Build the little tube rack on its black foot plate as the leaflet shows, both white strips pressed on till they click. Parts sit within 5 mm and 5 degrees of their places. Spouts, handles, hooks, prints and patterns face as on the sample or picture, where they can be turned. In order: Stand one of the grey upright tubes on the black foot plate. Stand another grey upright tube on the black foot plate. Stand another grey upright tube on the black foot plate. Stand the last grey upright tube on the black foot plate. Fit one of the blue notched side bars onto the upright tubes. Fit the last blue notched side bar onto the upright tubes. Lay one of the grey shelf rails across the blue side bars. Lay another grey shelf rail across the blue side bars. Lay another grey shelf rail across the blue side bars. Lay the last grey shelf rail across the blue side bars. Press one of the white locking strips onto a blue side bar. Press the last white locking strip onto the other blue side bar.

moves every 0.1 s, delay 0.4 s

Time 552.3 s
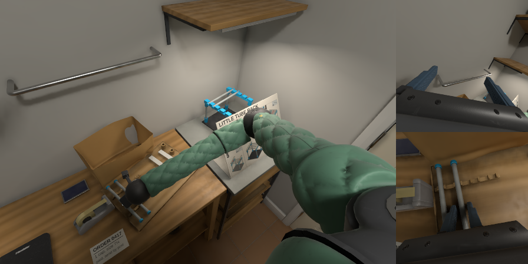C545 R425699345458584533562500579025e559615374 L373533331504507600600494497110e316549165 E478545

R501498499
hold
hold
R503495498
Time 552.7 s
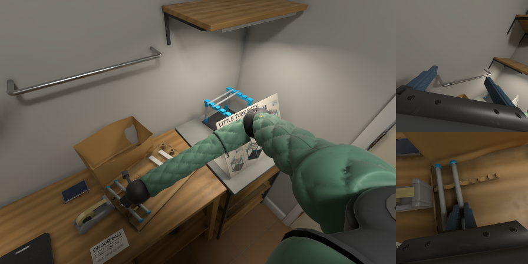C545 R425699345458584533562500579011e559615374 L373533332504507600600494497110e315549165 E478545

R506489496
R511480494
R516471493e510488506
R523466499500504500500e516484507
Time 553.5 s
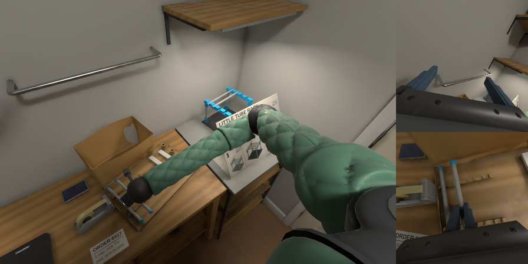C545 R430689343458584533562500578011e563612375 L373533331504507600600494497110e316549165 E478545

R536482539501519501500e529490499
R536481541501520501500e529490498
R535482539500519501500e526490497
R536482540500519501500e526489497
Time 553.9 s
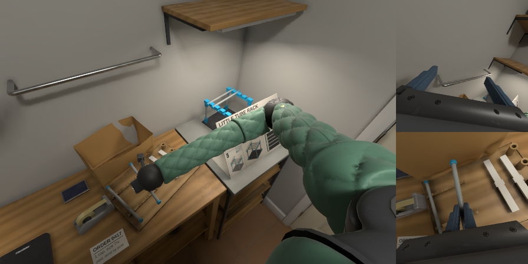C545 R444678353465584541577501563011e576606376 L373533332504507600600494497110e315549166 E478545

R536483540500520501500e524489497
R536483540500520501500e522490497
R536482540500519501500e521490496
R536482540500519501500e519490496
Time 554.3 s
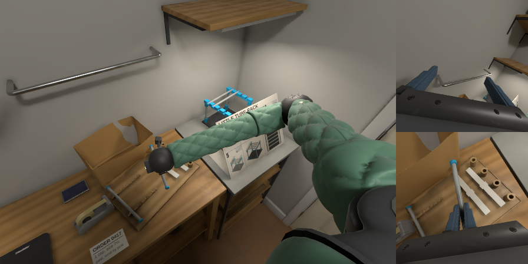C545 R459671370476584550592502539011e590601375 L372533331504507600600494497110e315549165 E478545

R535482539500519501500e517489497
R534483538500519500500e514490498
R534481539501520501500e512490498
R534482540501520501500e511491498
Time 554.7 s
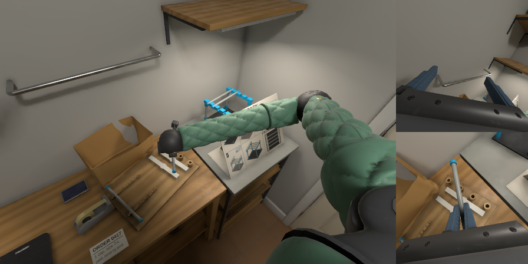C545 R472665385488584554599504515011e601596373 L372533331504507600600494497110e315549165 E478545

R532483538500519501500e508492499
R531482540500519501500e505492500
R530481541500519501500e502493501
R530484541500518501500e501494501
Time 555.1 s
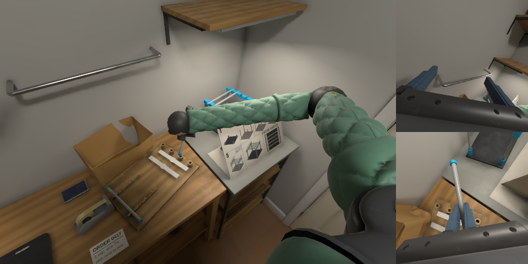C545 R488657404505583555598505483011e609591372 L372533331504507600600494497110e315549165 E478545

R533489542500516501500e503495500
R537494542501514500500e505495499
R539499540500511500500e506497498
R540500539500510501500e508496497
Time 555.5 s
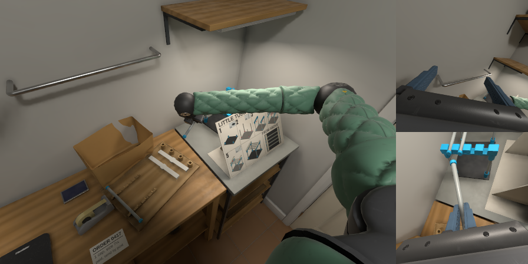C545 R500650421519584551590506457011e613587371 L372533331504507600600494497110e315548164 E478545

R542502538500509501500
R540504536501508500500
R542506537501508500500
R540506534501506501500e504499498
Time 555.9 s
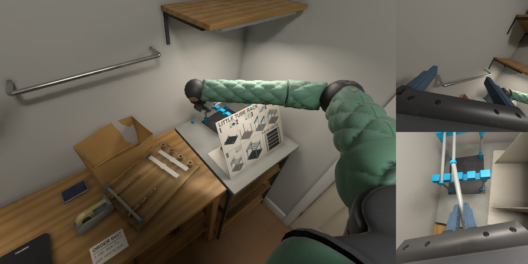C545 R516648439528584546580507440011e617585369 L372533331504507600600494497110e315548164 E478545

R536505529500505501500e501498500
R527504522500504500500e498500501
R517502514500503500500
R510500507
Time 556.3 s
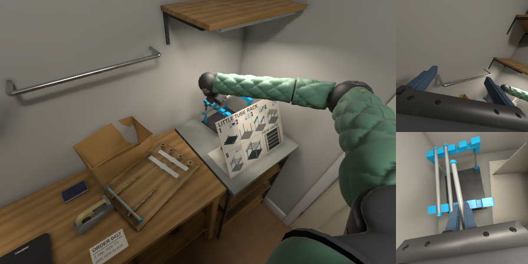C545 R533651455533584543572507431011e622584367 L372533331504507600600494497110e315548164 E478545

R504499502
hold
hold
hold
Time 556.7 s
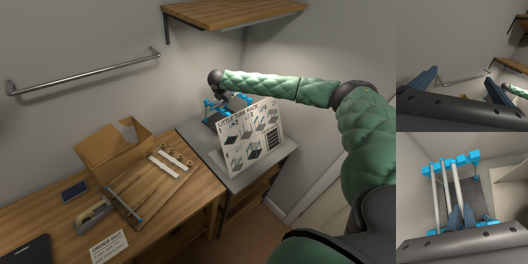C545 R542653463535584541568508427011e623583366 L372533331504507600600494497110e315548164 E478545

hold
hold
hold
R500498499
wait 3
R506499503
R511500509
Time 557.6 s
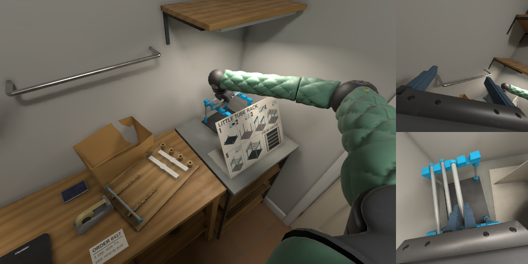C545 R543653464535584541568508427011e624583366 L372533331504507600600494497110e315548164 E478545

R517502514
R520503516501500500500
R517506513
R510508508
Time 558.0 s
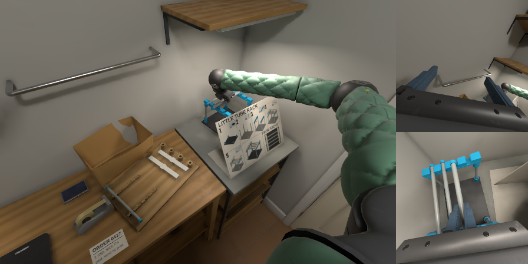C545 R544653465535584541568508427011e624583366 L372533331504507600600494497110e315548164 E478545

R504511503
R501513500e490505505
R501513499
R501510499
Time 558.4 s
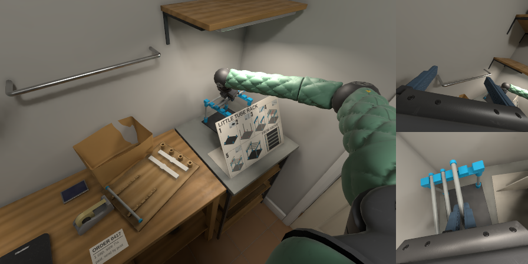C545 R551656471535584541568508427011e625583365 L372533331504507600600494497110e315548164 E478545

hold
hold
R501500499
hold
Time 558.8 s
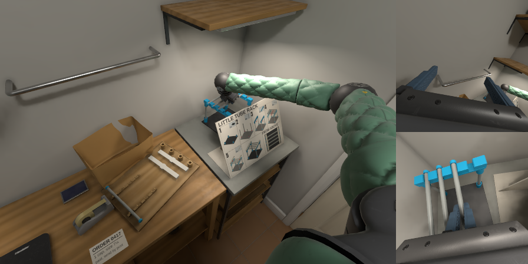C545 R551661471535584541568508427011e624585365 L372533331504507600600494497110e315548164 E478545

R501500499500500500514
hold
hold
hold
R500497499
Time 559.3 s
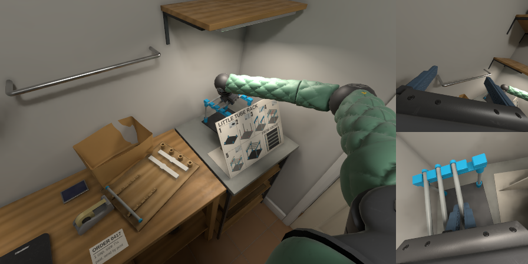C545 R551662472535584542568508427011e624585365 L372533331504507600600494497110e315548164 E478545

R501490499
R501483498
R499479495
R495478491
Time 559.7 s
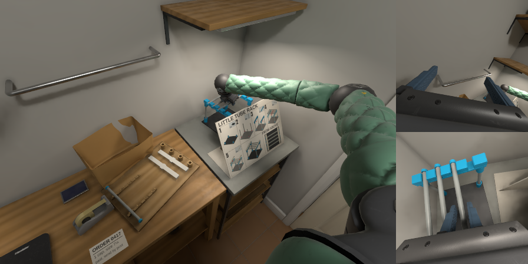C545 R551662471535584541568508427025e624585365 L372533331504507600600494497110e315548164 E478545

R484482480500499500500e497495503
R472490469500498500500
R464496462500497499500
R461500460500496499500
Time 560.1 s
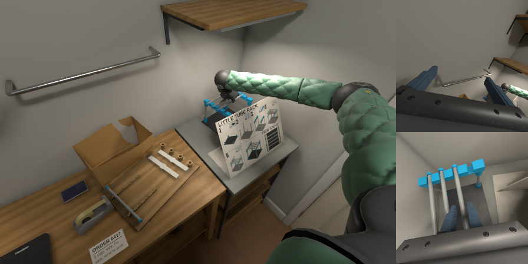C545 R551657471535584542568508427025e625584365 L372533331504507600600494497110e315548164 E478545

R461502460500493500500e488507505
R461503460500490500500e489504505
R461502461500487500500e489505505
R461504460500485499500e488507505
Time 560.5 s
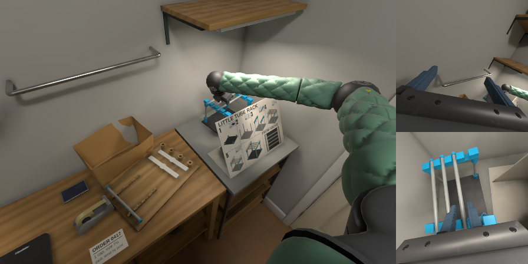C545 R538652457534584543570508429025e625583365 L372533331504507600600494497110e315548164 E478545

R460504459501483499500e488507505
R460505459501482499500e487508505
R461506460500481499500e487508505
R461506459500480499500e486509505
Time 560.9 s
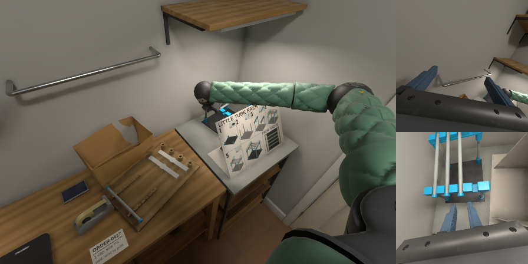C545 R521654441527583548581508442025e622585367 L372533331504507600600494497110e315548164 E478545

R463507459501481500500e485508505
R463509458501482500500
R463510456500482499500
R464511456500482499500e479512506
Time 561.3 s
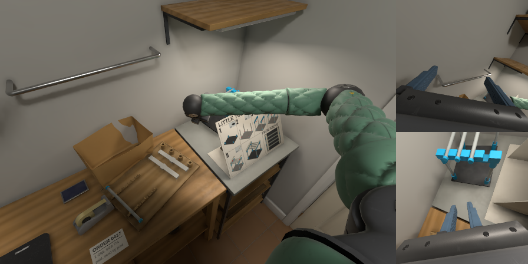C545 R504656424515582555594506465025e618587368 L372533331504507600600494497110e315548164 E478545

R466512457501483500500e479511506
R466513457501483500500e477513505
R467514456500483499500e475514505
R467514456500483499500e474514505
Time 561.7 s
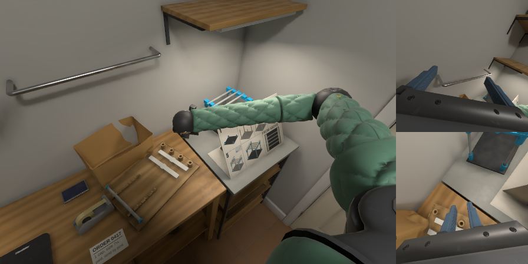C545 R487661406500582558600505492025e612592370 L372533331504507600600494497110e315548164 E478545

R467516454500484500500e472516504
R469516456501485500500e472516503
R468516454501484499500e470517503
R469516455501484499500e469516503
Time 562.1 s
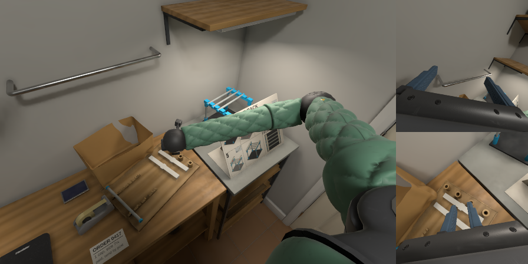C545 R472667388487581557598504517025e604596372 L372533331504507600600494497110e315548165 E478545

R468516454500484500500e467516502
R469516455500484500500e467515501
R469516454500484499500e464515500
R469516455501484499500e463515499
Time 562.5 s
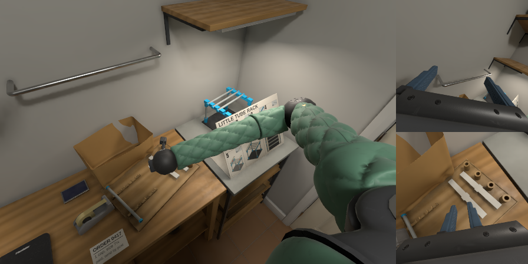C545 R458674369475581553592503540025e593603374 L372533331504507600600494497110e315549165 E478545

R469516454501484500500e462515498
R471515457500485500500e464513498
R475513461500487500500e467511497
R480510469500490500500e472509497
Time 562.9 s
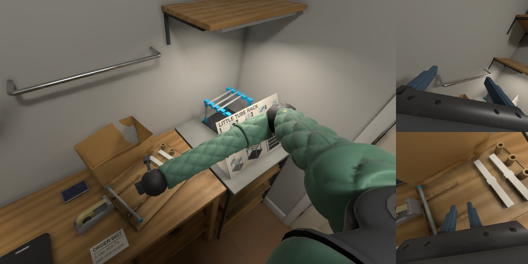C545 R444682350464581547580501560025e579610374 L372533331503507600600494497110e315549165 E478545

R487507478500492500500
R493503487500495500500
R498500494
hold
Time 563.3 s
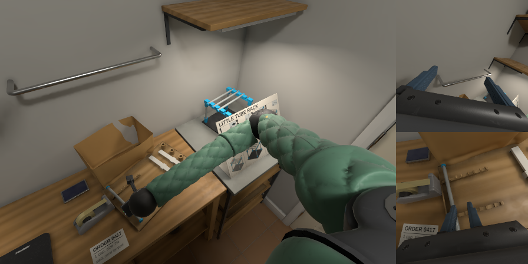C545 R432688333456581539566500575025e565616373 L372533332503507600600494497110e316549166 E478545

R501499500
hold
hold
hold
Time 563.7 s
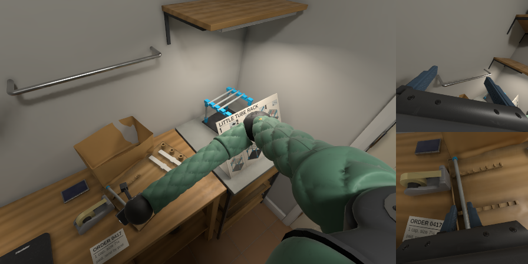C545 R429690328453581536562500579025e560617372 L373533332504507600600494497110e315549166 E478545

R497500503
R492502507
R485506513
R481509516e482497501
R482511515e483499500
R486512512
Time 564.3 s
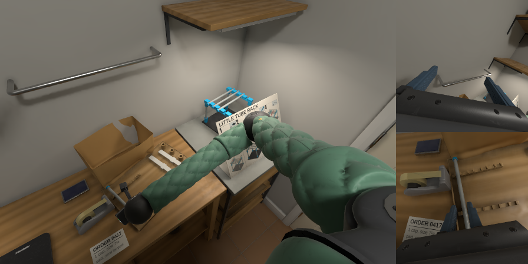C545 R429690329454581536562500579025e559618372 L372533332504507600600494497110e315549166 E478545

R493512506
R498508503500500500500
R500504501
hold
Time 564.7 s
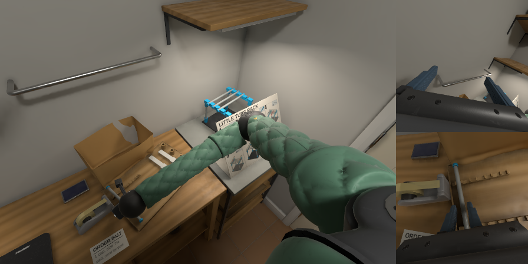C545 R421694335454581536562500579025e554617373 L372533332503507600600494497110e315549166 E478545

R501499499
R501499499500500500475
hold
hold
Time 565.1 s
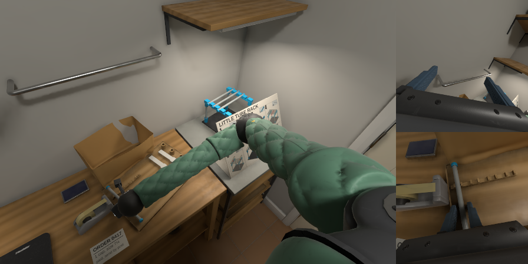C545 R419698337454581536562500579025e553619371 L373533332504507600600494497110e316549166 E478545

hold
R502497499
R505492497
R508485495e502493504
